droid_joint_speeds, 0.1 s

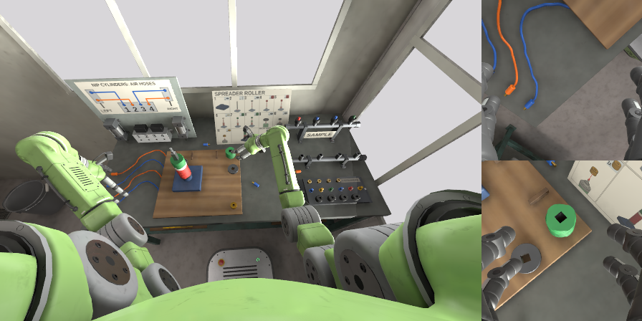R joints -4 0 33 71 55 -90 70, 609 -43 143, 40 49 -77, 77 -64 0, 88, tips 19 -52 146, 18 52 147, -18 52 147, -18 -52 147. L joints 42 -12 76 51 122 151 118, 407 472 221, 4 -5 -100, -75 -66 0, 126, tips 18 74 147, 18 -74 147, -18 -74 147, -18 74 147. Torso joints 804. Base. Camera 102 -2 837, 53 -4 -85, -7 -100 0

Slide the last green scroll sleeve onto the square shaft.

[-0.28, 0.59, -0.39, -0.60, -0.31, 0.62, -0.18, 0.30, 0.000, 0.000, 0.000, 0.000, 0.000, 0.000, 0.000, 0.000, 0.000, 0.000, 0.000, 0.000, 0.00, 0.02, -0.02, -0.01, 0.01, -0.01, 0.00, 0.00, 0.000, 0.000, 0.000, 0.000, 0.000, 0.000, 0.000, 0.000, 0.000, 0.000, 0.000, 0.000, 0.000, 0.000, 0.000, 0.00]
